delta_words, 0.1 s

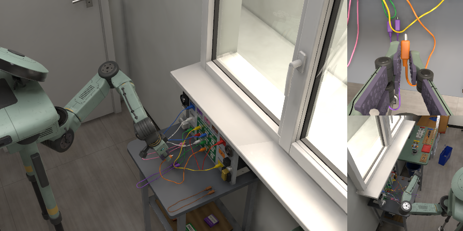R -52 1470 1334, 31 92 23, 58 0 -81, 11. Base. Camera 2361, -1 68 74, 100 1 0

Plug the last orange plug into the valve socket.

R right 47 up 5 near 23 tipaway 1 cw 3 tipright 1 close 11 B500500500
